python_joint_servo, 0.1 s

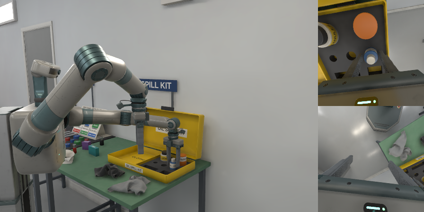R joints 140 26 -129 115 -51 66 -116, 505 -134 322, 0 0 -100, 0 100 0, 128. L joints 79 32 -82 69 81 -88 76, 739 268 67, 0 0 -100, 64 -77 0, 60. Torso joints 735. Base. Camera 436 -1297 697, 14 98 -16, 99 -14 -1
right.servo_j([2.449, 0.460, -2.244, 2.000, -0.897, 1.152, -2.022])
right.gripper.move(0.128)
left.servo_j([1.385, 0.562, -1.440, 1.205, 1.410, -1.541, 1.333])
left.gripper.move(0.060)
torso.move(0.735)
base.move(0.000, 0.000, 0.000)

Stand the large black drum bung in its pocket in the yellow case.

left.servo_j([1.420, 0.568, -1.424, 1.220, 1.427, -1.586, 1.341])
